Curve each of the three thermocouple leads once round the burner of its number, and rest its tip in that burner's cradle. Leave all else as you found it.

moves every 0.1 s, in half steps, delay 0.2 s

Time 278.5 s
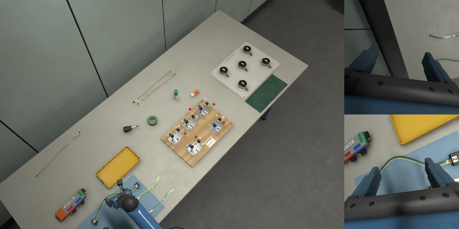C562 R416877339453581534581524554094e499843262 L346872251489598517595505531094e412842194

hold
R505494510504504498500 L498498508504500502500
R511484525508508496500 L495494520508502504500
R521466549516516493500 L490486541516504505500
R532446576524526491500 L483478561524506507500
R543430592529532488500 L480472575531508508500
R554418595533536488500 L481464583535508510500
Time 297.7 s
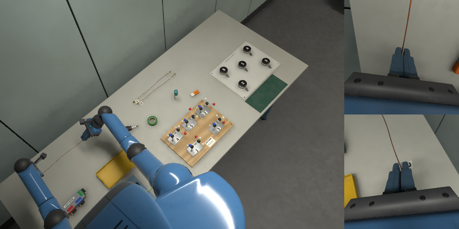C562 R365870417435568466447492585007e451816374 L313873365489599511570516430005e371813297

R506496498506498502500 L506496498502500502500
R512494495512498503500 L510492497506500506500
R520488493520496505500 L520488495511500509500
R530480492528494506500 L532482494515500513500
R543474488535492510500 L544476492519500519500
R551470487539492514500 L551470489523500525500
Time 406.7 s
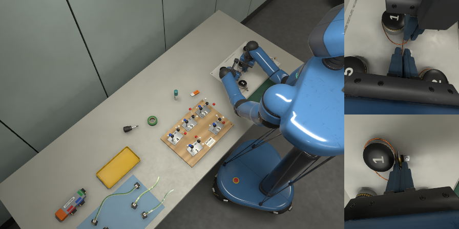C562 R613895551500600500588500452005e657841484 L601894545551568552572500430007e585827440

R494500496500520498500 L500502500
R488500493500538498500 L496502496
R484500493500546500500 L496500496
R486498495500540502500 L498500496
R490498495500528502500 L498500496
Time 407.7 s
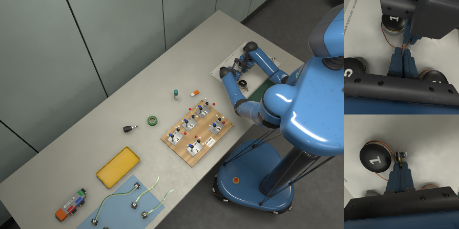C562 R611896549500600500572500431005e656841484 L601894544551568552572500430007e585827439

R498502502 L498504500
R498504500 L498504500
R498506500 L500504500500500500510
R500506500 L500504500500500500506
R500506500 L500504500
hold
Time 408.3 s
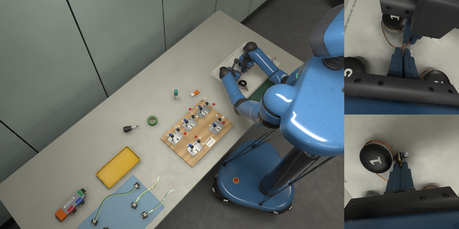C562 R610897550500600500572500431005e656840484 L601895544551568553572500430007e584827440

hold
R500502500498500502500
hold
hold
hold
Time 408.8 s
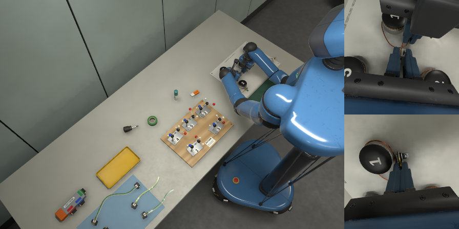C562 R610897550500600500572500431005e656840484 L601896544551568553572500430013e584826440

hold
R500500500
hold
hold
hold
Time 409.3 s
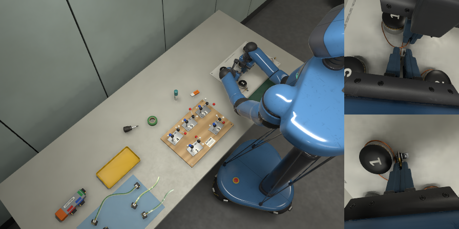C562 R610897550500600500572500431005e656840484 L601896544551568553572500430013e584826440

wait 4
R500500500500500500510
R500500500500500500508
R500502498 L502498500
hold
hold
hold
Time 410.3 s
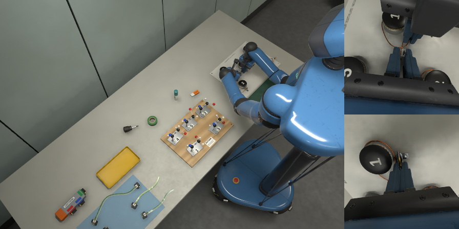C562 R610897550500600500572500431009e656840484 L601895545551568553572500430013e584826440

hold
R500498500
L500498500
hold
R500496500 L500496500
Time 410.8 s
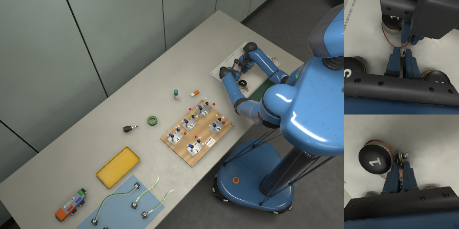C562 R610897550500600500572500431013e656840484 L601895545551568553572500430013e584826440

R500488500 L500490498
R500480500 L500480498
R500468500 L498468496
R500460498500500500527 L492460492500500500527
R498460496 L479460479
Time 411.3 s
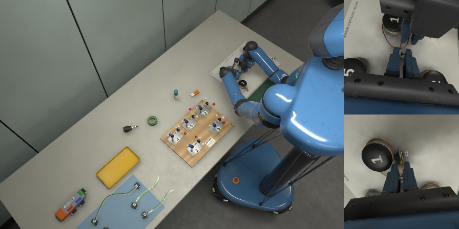C562 R610894550500600500572500431013e656840484 L601892544551568553572500430013e585827439

R496464496 L468464466
R496472496 L468470466
R496480496 L474480473
R498490498 L485490485
hold
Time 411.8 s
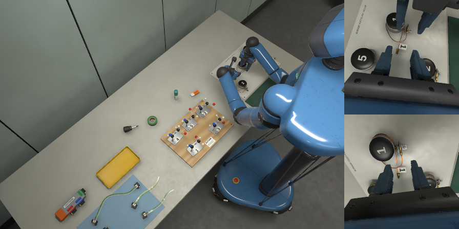C562 R609885549500600500572500431040e655840485 L594883537551568553572500431040e584832430

R502500500
hold
hold
R500498500500500500540 L498498500502500500540
R498492506504500502540 L492490502504500504540
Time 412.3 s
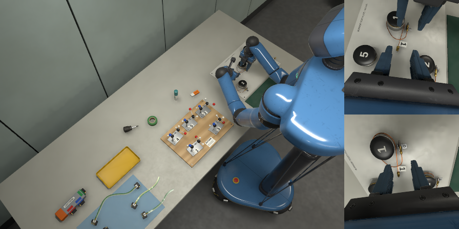C562 R609884549500600500572500431040e655840485 L593882536551568552572500430040e583833429

R495482516508500508540 L486482503506500508540
R492466529515500515540 L472466508513500513540
R488452541519500521539 L461452512521500519540
R485444547523500523500 L455444513525500525539
R483440551525500525500 L453442513525500525500
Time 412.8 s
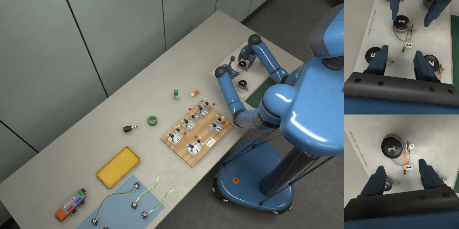C562 R608878554492599508572512431077e656840485 L588876538545568558571512431063e583834427

R485438553525500525500 L451440513525498525500
R485438553525502525500 L451440513525498525500
R485440549525500525500 L455442513523500525500
R486446543523500523500 L457446512521500523500
R490460533517500517500 L469460510517500515500
